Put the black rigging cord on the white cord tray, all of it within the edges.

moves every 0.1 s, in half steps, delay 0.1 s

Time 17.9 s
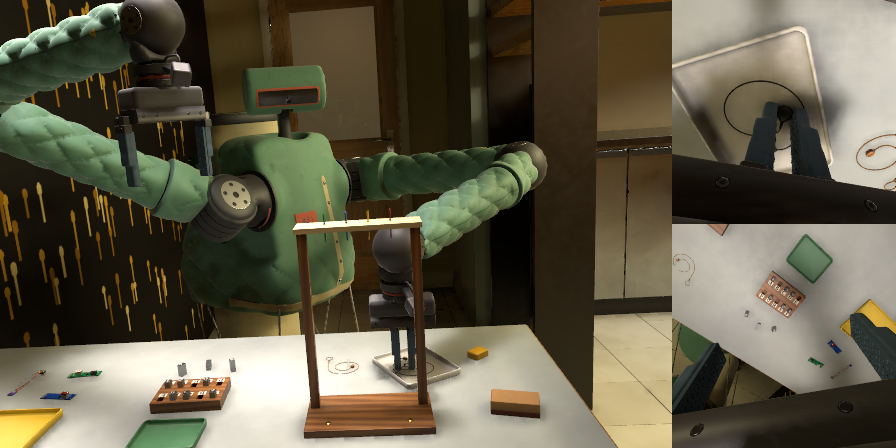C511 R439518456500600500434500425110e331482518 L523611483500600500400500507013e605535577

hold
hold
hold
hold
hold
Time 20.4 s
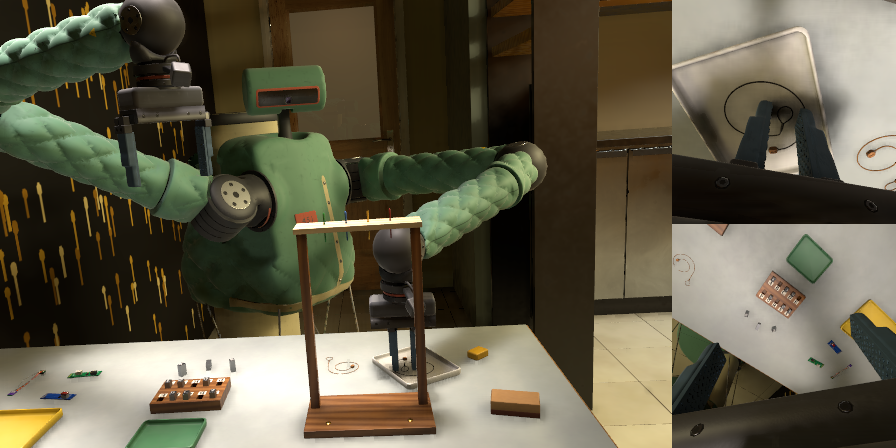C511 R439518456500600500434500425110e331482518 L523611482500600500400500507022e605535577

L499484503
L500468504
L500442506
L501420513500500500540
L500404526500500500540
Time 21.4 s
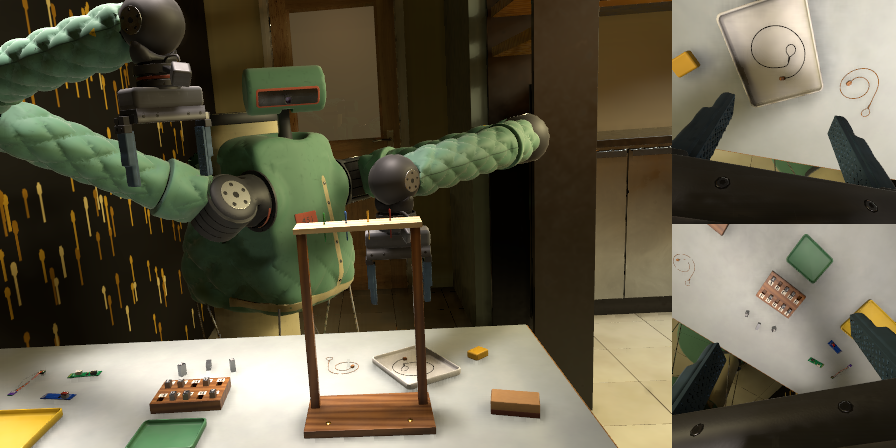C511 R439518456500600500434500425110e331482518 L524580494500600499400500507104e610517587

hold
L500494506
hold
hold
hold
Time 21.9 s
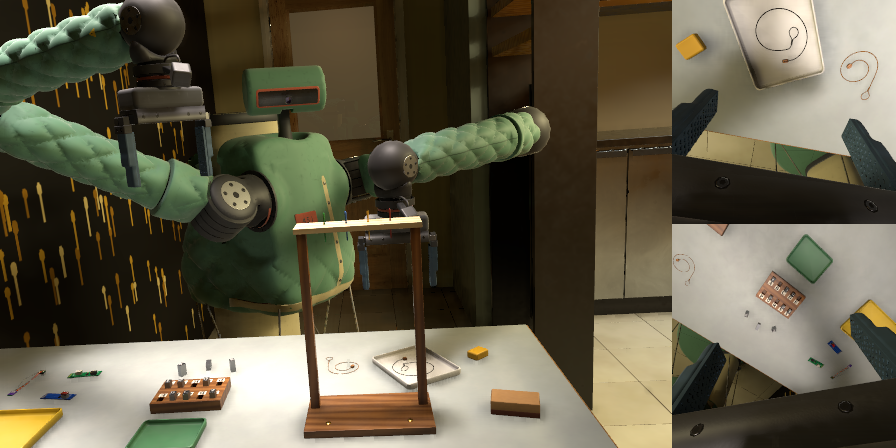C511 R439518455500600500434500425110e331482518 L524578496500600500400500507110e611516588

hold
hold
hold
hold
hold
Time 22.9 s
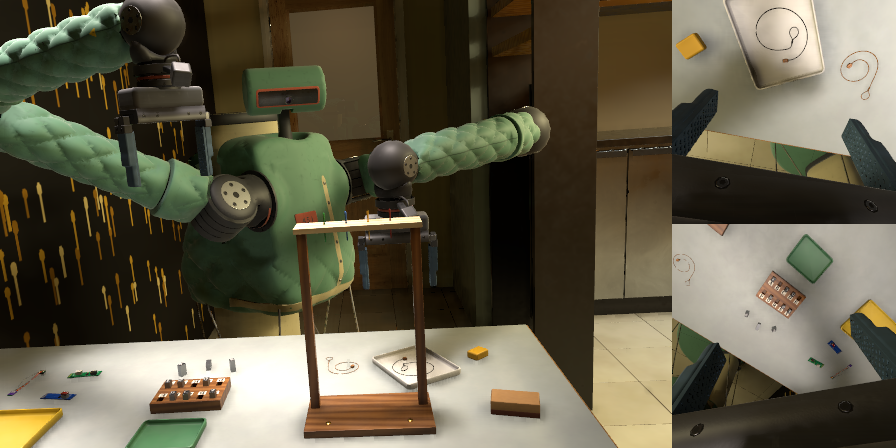C511 R439518456500600500434500425110e331482518 L524578496500600500400500507110e611516588

hold
hold
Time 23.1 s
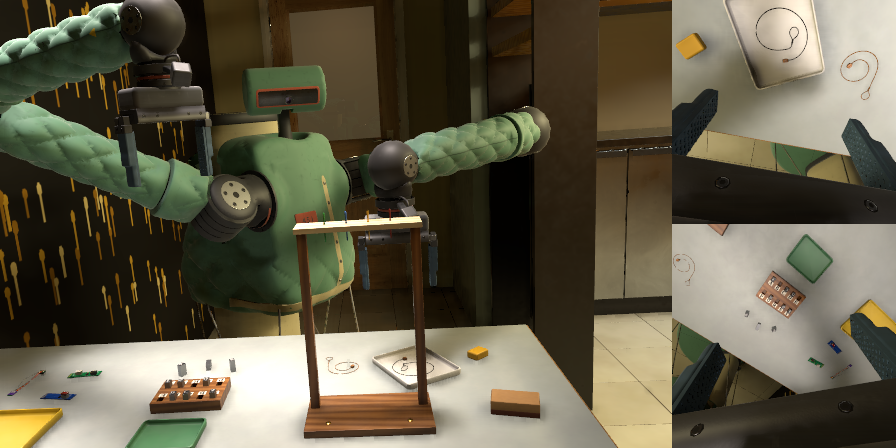C511 R439518456500600500434500425110e331482518 L524578496500600500400500507110e611516588

hold
hold
hold
hold
hold
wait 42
done
